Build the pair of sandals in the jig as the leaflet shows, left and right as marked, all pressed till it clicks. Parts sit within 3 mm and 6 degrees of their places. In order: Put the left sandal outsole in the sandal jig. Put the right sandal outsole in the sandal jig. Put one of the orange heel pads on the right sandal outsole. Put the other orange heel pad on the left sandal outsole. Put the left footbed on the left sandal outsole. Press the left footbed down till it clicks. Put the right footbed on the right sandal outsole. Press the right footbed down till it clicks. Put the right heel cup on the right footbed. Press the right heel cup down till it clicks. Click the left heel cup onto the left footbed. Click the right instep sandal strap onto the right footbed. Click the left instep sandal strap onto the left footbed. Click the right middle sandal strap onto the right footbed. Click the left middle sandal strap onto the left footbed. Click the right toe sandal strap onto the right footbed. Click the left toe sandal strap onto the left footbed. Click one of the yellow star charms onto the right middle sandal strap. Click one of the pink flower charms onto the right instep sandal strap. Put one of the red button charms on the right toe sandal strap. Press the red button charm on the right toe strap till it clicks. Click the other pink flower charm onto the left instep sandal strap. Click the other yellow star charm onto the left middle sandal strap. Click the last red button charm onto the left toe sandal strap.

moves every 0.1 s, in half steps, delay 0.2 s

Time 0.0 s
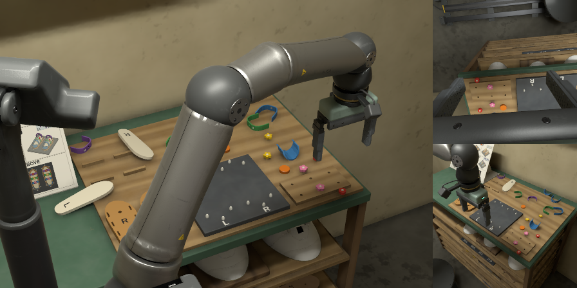C538 R565718526500600500409500458110e501644464

hold
R491504504
R475512508
R449524513
R422536520
R401544526
R393548529500500500472
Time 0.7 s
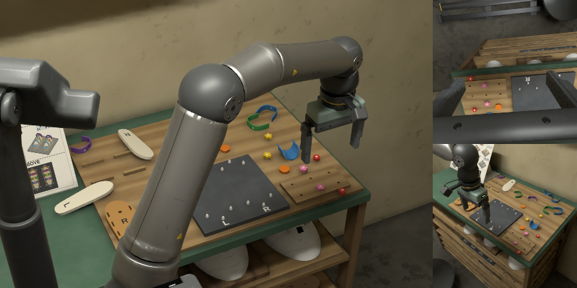C538 R551724529500600500409500458110e496642463

R391548529
R389548530500498500500
R389550530
R391550529
R391550529
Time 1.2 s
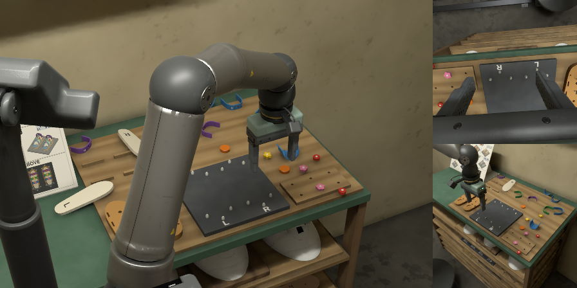C538 R524737536501600500410500457082e486639464

R391550529
R391550529
R391550529
R391550529
R391548529501498502500
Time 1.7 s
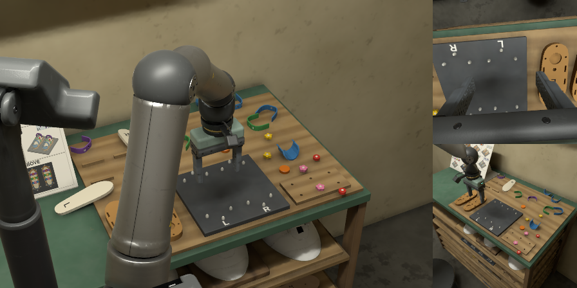C538 R494751543500600500410500457082e479640470

R393548529
R397546527
R417538524
R446526515
R473512508
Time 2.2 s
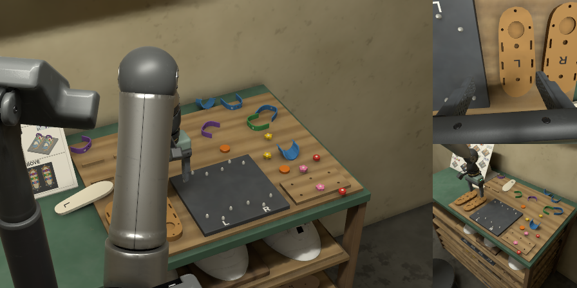C538 R466763550500600500410500456082e471646482

R490504502
hold
R500500500
R501500502500500500496
R500506500
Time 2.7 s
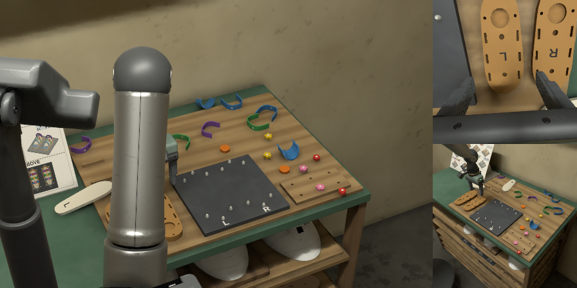C538 R462765551500600500410500456082e470646483

R500516500
R501534502
R501552504500502500500
R501554502e506524532
R501546502502502499500e506520528
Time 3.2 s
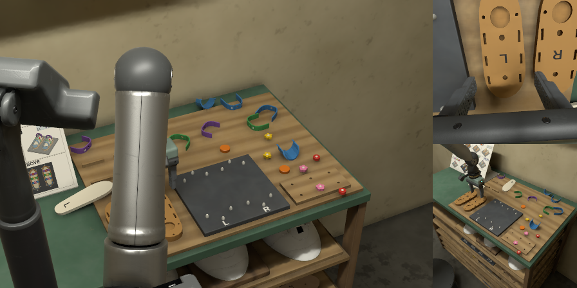C538 R463772552500600500410500457078e470650488

R501538502
R500532500
R500524500
R500516500
hold
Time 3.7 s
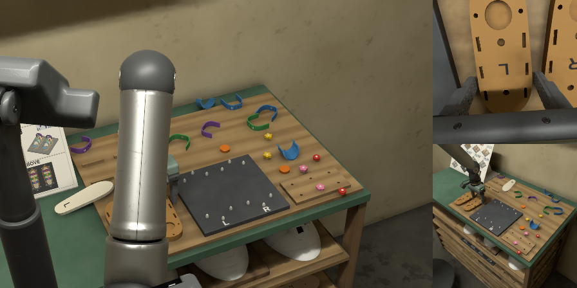C538 R463782552500600501410500457078e471654494

R500502500500500500460
R500500500500500500460
R500500500500500500460
R500500500500500500490
R500500500500500500490
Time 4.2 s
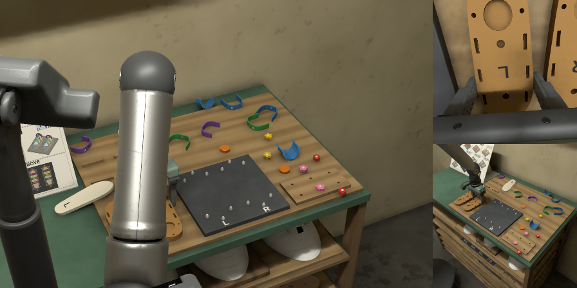C538 R463783552500600501410500457071e470655495

R500500500500500500490
hold
hold
hold
hold
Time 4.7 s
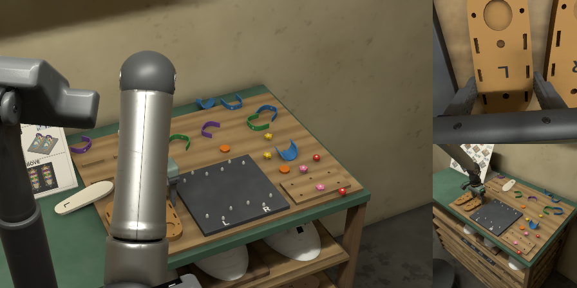C538 R463783552500600501410500457071e470655495

hold
R500478500
R503458501
R516464507
R531480518
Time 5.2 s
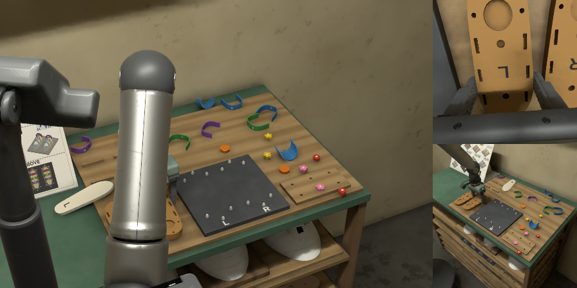C538 R463779552500600501410500457071e471652492

R561484534
R585480548
R596482555
R590490551500498500500
R568506536
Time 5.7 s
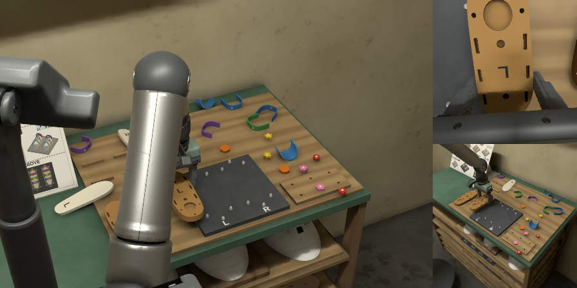C538 R483773564500600500410500457071e479655494

R538522522500500500500
R516518509
R505506502
hold
hold
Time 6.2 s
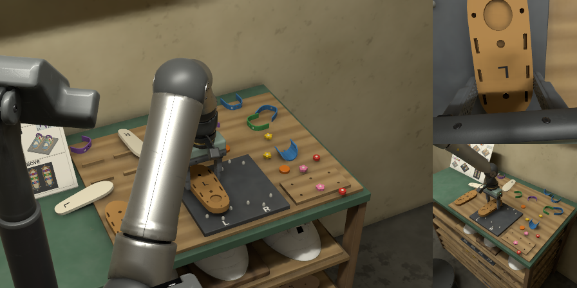C538 R490776568500600500410500457071e484660498

R497506499
R497512499501500502500
R497516499
R500514500
R500512500
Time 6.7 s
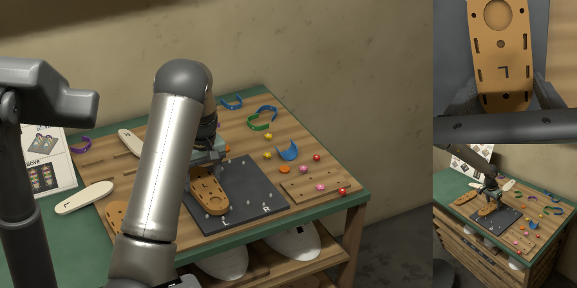C538 R490778568499600500410499457071e485661499

R498510501
hold
hold
R497504499499500503513
hold
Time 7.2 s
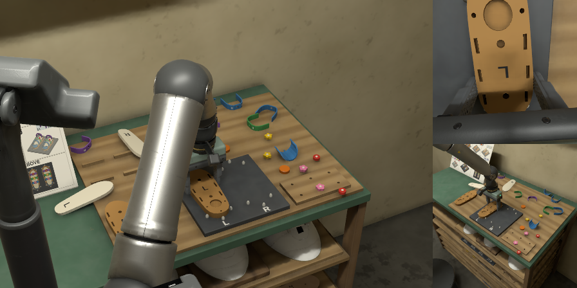C538 R490780568499600501410500457071e485662499

hold
R502500499500500500500
hold
R500500500
hold
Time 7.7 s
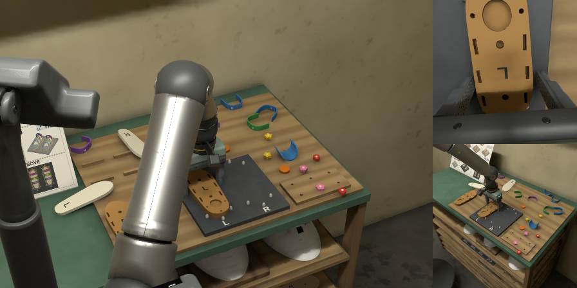C538 R490780568499600500410499457084e485662499

hold
R500478500
R498458501
R490464495
R473482487
R447488473
R425484461500500500504
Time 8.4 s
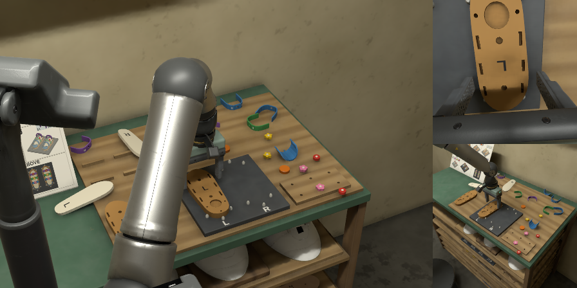C538 R488774567499600500410499457084e483658496

R409480454
R401480450499500498500
R399480449
R399480449
R405482449
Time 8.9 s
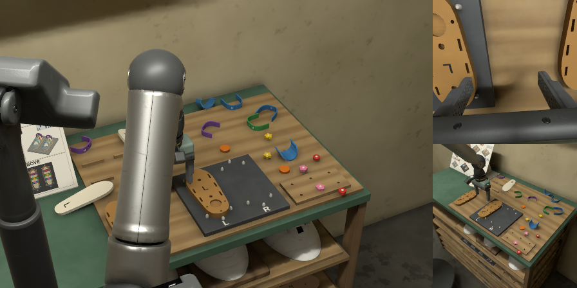C538 R465769555500600500410500457088e470649487

R414484454
R436488469498498501500
R460492481
R482496492
R494498496
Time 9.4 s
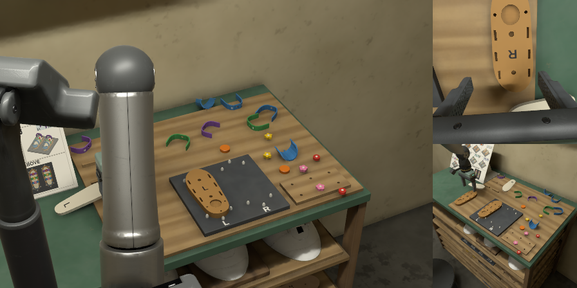C538 R444765543500600500410500456088e462644480

hold
hold
R500512500
R500524500
R500542500502502499500
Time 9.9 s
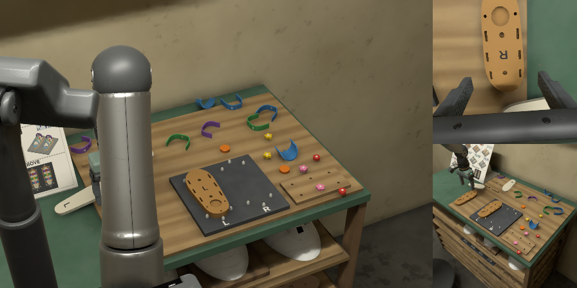C538 R442766542500600500410499456088e462644480

R502556499e502522533
R502554499
R503544501500502500500
R500536500
R500530500
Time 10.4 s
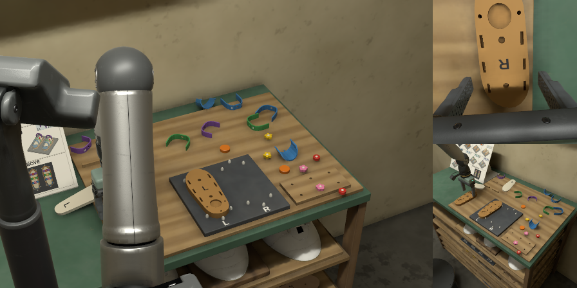C538 R443778542500600500410500457088e461649488

R500520500
R500514500
hold
R500502500500500500460
R500500500500500500460
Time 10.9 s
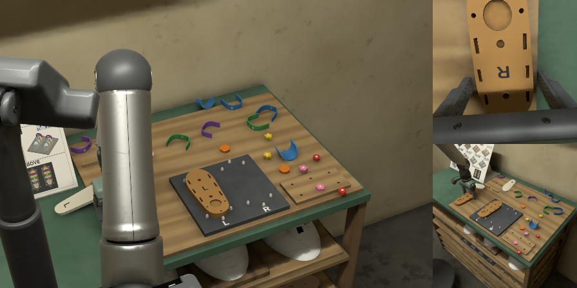C538 R443784542500600500409500458088e460652491

R500500500500500500460
R500500500500500500490
R500500500500500500490
R500500500500500500490
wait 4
R500474500
R503450501
R513446506
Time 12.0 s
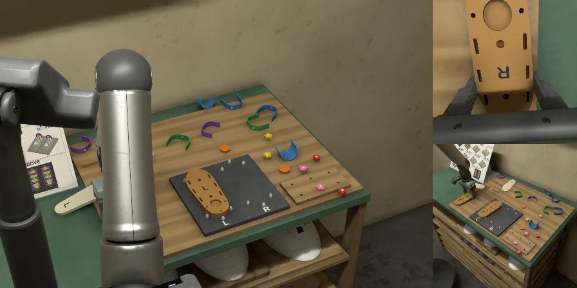C538 R443782542500600500410500457071e461651490

R527458513
R554474528
R582486541
R601494549
R606494551
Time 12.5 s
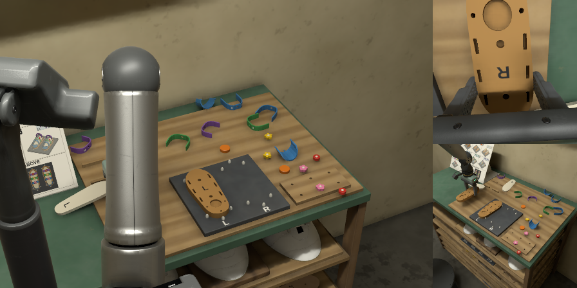C538 R454772548500600500410500457071e467648486

R608494552
R609494554
R609494554501500497500
R609494554
R608496552502500499500
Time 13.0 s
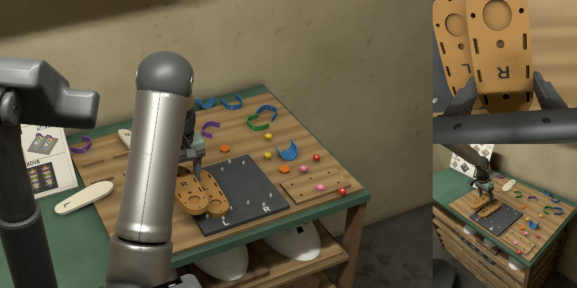C538 R484770563500600500410500457071e480655493

R606500553
R599514550
R585530542
R558532527
R529524514
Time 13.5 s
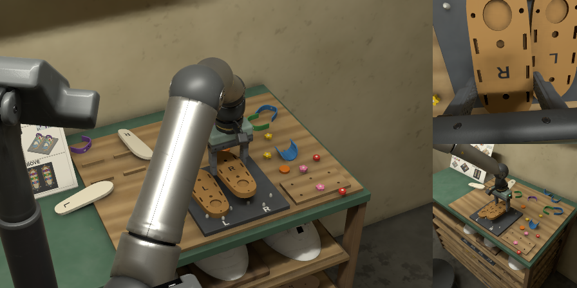C538 R513774578500600500410500457071e493668501

R509512507
R503504503
hold
hold
R499506498
R499512498
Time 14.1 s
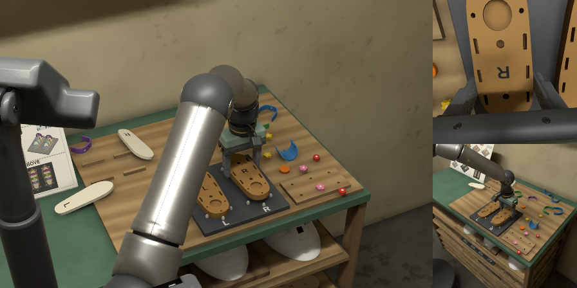C538 R515776580500600501410501457071e496671503

R500516500
R500514500
R500512500
R500510500
hold
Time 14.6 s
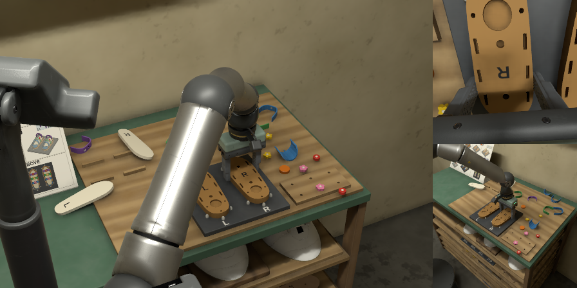C538 R515780579500600501410501457071e496673505

hold
R500504500500500500513
hold
hold
hold
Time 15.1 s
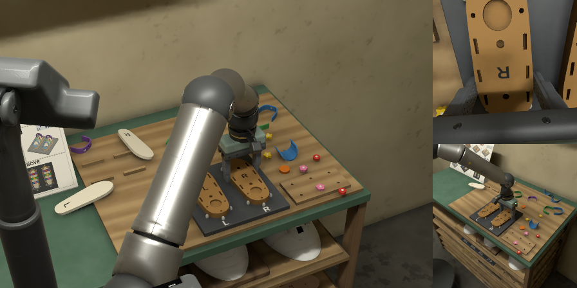C538 R515780579500600501410500457084e496674505

hold
hold
R500478500
R503458501
R512462504
R530482510
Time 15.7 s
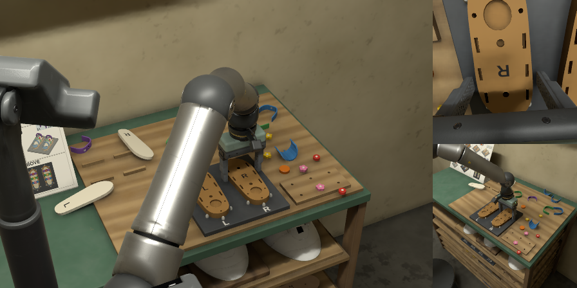C538 R515776580500600501410500457084e496671503

R559486520
R584482528500500500460
R596480531
R595480530
R571486524
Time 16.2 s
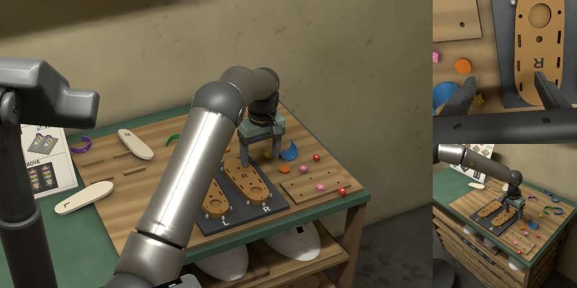C538 R532770586500600501410500457047e503680506

R544492515499502498500
R520496507
R507498502500500500500
hold
hold
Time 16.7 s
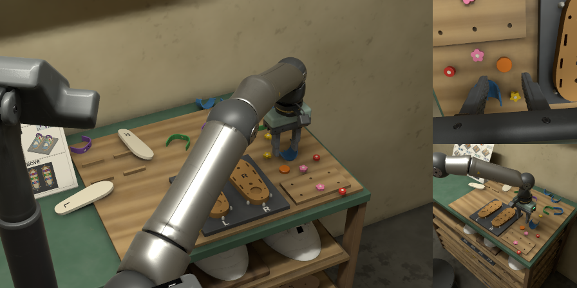C538 R543768589500600500409500458044e507689509

R500516500
R500532500
R500548500
R500552500
R500546500
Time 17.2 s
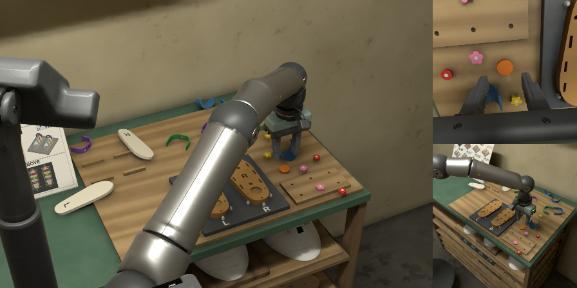C538 R543774589500600500409500458044e508692509

R500534500
R500524500
R500514500
R500506500
R500502500500500500460
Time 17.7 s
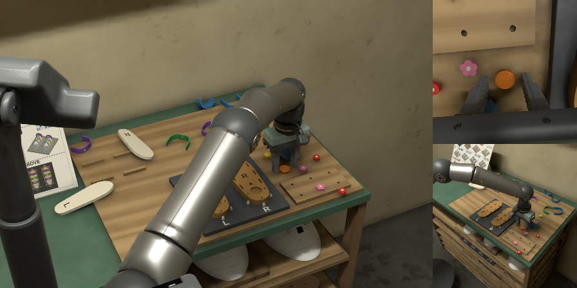C538 R543783589500600500409500458044e509695511

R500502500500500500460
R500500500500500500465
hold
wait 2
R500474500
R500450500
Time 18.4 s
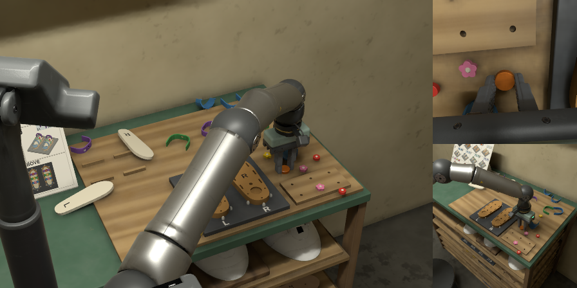C538 R543783589500600500409500458025e509696511

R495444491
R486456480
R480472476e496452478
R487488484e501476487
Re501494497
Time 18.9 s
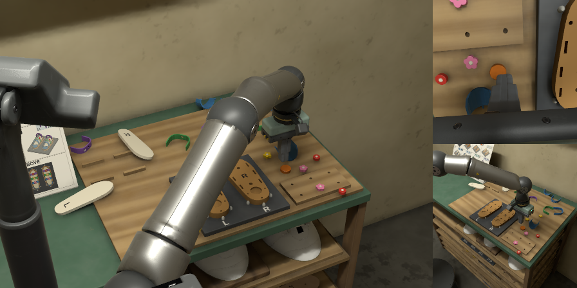C538 R541771586500600500409500458000e507685507

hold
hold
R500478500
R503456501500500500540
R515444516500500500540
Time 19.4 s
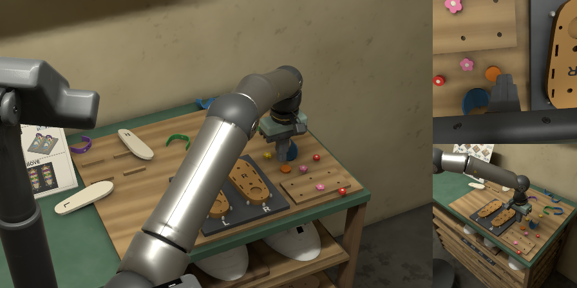C538 R540770585500600500409500458000e507683506

R527452530500500500540
R519472522498500501522
hold
R500500500500500500500
hold
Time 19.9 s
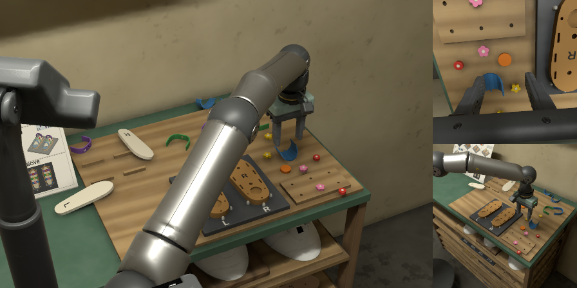C538 R544759589500600500409500458053e507688508

hold
hold
R501532502502510499491
R501560502502520499500
R500548500
R500514500500504500500
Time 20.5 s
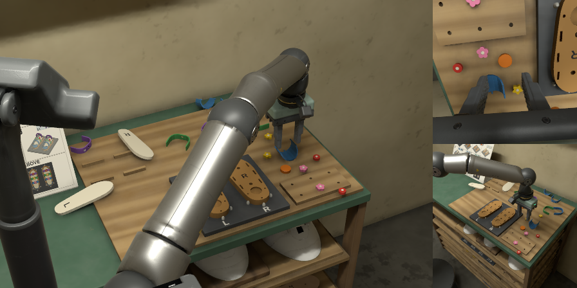C538 R544766590500600500406500465044e508689509

hold
hold
hold
hold
R500514500
R500532500
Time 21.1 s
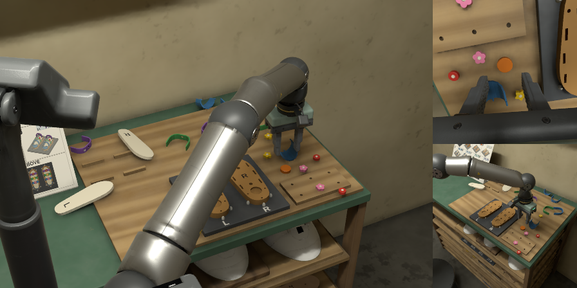C538 R544768590500600500406500466044e508690509

R501548502
R501552502
R500544500
R500534500
R500522500
